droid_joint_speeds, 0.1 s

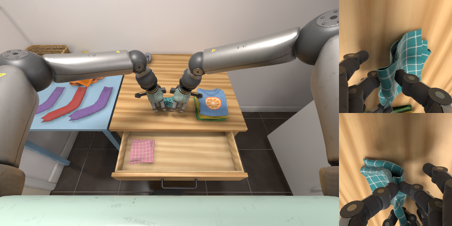R joints 104 17 -125 94 -43 -1 -12, 606 -37 869, 26 20 -94, -97 6 -26, 0, tips 0 -5 143, 23 47 152, 0 11 147, -23 45 152. L joints 89 24 -103 89 -59 -10 -25, 614 49 862, 25 -20 -95, 97 6 25, 1, tips 0 7 143, 23 -46 152, 0 -12 148, -23 -45 152. Torso joints 727. Base. Head 0 54. Camera 129 0 1444, 58 0 -82, 0 -100 0

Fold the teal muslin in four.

[-0.05, 0.05, 0.02, 0.18, -0.06, 0.03, 0.07, 1.00, 0.000, 0.000, 0.000, 0.000, 0.000, 0.000, 0.000, 0.000, 0.000, 0.000, 0.000, 0.000, -0.05, 0.04, 0.03, 0.17, -0.10, 0.06, 0.11, 1.00, 0.000, 0.000, 0.000, 0.000, 0.000, 0.000, 0.000, 0.000, 0.000, 0.000, 0.000, 0.000, 0.000, 0.000, 0.000, 0.00, 0.00, 0.00]
